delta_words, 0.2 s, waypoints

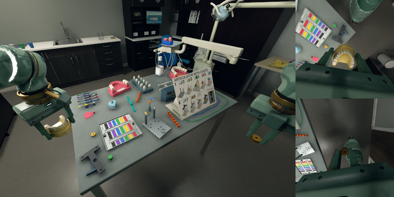R 335 312 220, 0 100 0, 60 0 -80, 23. L -289 314 258, -1 100 0, -50 -1 -87, 67. Base. Head 3 37. Camera 623, 0 60 80, 100 0 0

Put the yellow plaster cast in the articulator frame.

R right 0 close 8 L right 0 close 3 B526472503
